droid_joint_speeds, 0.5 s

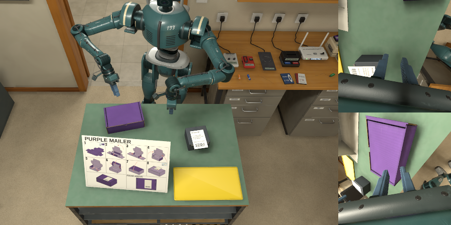R joints 61 62 -69 123 70 -59 94, 448 -162 1024, 37 42 -83, -46 -70 -55, 26. L joints 86 39 -80 92 89 -98 -23, 495 185 1078, -3 -1 -100, -97 -26 3, 30. Torso joints 486. Base. Camera 1353 411 2269, -57 -16 -81, -30 95 2

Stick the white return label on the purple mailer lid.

[0.00, 0.00, 0.00, 0.00, 0.00, 0.00, 0.00, 0.76, 0.00, 0.00, 0.00, 0.00, 0.00, 0.00, 0.00, 0.73, 0.000, -0.007, 0.109, -0.117]
